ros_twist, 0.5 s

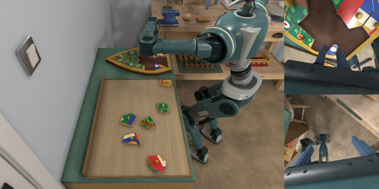R 356 -323 290, 0 0 -100, 0 -100 0, 110. L 432 206 90, -21 14 -97, -53 -85 -1, 28. Base. Camera -256 1040 801, 49 -51 -71, -73 -69 0

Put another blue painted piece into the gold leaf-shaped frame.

right_twist: {linear: {x: 0.000, y: 0.000, z: 0.000}, angular: {x: 0.00, y: 0.00, z: 0.00}}
right_gripper: {position: 0.110}
left_twist: {linear: {x: -0.149, y: 0.234, z: -0.001}, angular: {x: -0.08, y: -0.12, z: 0.00}}
left_gripper: {position: 0.028}
cmd_vel: {linear: {x: 0.000, y: 0.000}, angular: {z: 0.000}}
